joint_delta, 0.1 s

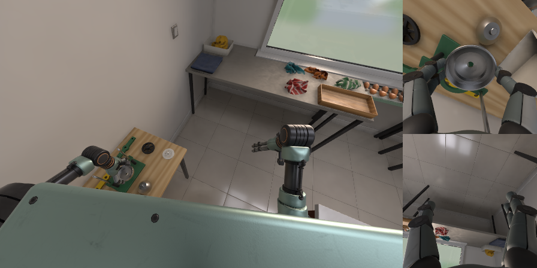R joints 0 7 126 0 -110 -89, 436 -282 313, 27 -11 -96, 1 99 -12, 126, tips 0 -75 146, 12 74 147, -12 74 147. L joints -32 56 105 49 -67 26, 282 457 151, 0 0 -100, -98 -22 0, 84, tips 0 52 146, 12 -48 147, -12 -49 147. Torso joints 945. Base. Camera 120 10 892, 53 6 -85, 12 -99 0

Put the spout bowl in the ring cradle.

Rt500500500i500500500m500500500 L502548449563537463485t500481500i500515500m500516500 B500500500
